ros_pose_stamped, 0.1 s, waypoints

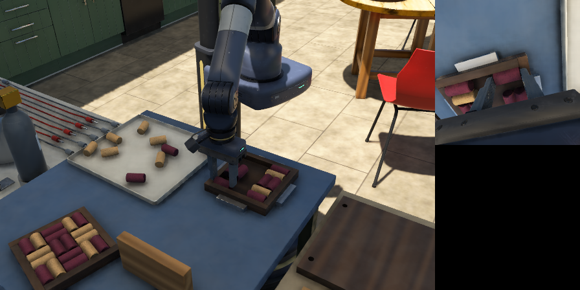R 379 -438 38, 1 1 -100, -96 -28 -2, 47. Base. Camera 1018 -954 692, -65 51 -56, 63 77 -3
pose: {position: {x: 0.3792, y: -0.4381, z: 0.0377}, orientation: {x: -0.799, y: 0.601, z: -0.004, w: 0.007}}
gripper: {position: 0.0470}
base: {forward: 0.0000, left: 0.0000, turn_left: 0.000}

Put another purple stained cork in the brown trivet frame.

pose: {position: {x: 0.3793, y: -0.4391, z: 0.0381}, orientation: {x: -0.799, y: 0.601, z: -0.004, w: 0.006}}
gripper: {position: 0.0570}
